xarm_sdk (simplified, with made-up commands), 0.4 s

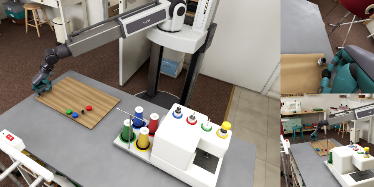R 762 -398 21, -11 10 -99, 77 -62 -15, 2, tips 18 31 105, 18 63 105, 6 33 78, -8 29 71, -17 30 62. Base. Camera 1201 523 798, -65 -39 -65, -56 82 6
arm.set_servo_cartesian([762.2, -398.1, 21.2, -171.6, -0.3, 51.1])
arm.set_gripper_position(20)
arm.move_thumb(18.2, 30.6, 104.7)
arm.move_index(18.2, 62.7, 104.7)
arm.move_middle(6.5, 32.9, 77.8)
arm.move_ring(-8.1, 29.0, 70.7)
arm.move_little(-16.6, 30.4, 61.8)
base.move(0.0, 0.0, 0.0)

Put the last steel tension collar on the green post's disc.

arm.set_servo_cartesian([762.3, -399.1, 31.8, -171.6, -0.3, 51.1])
arm.set_gripper_position(2)
arm.move_thumb(17.8, 33.2, 102.8)
arm.move_index(18.3, 59.3, 103.3)
arm.move_middle(6.5, 32.4, 74.9)
arm.move_ring(-8.2, 28.6, 67.7)
arm.move_little(-16.1, 31.0, 60.8)
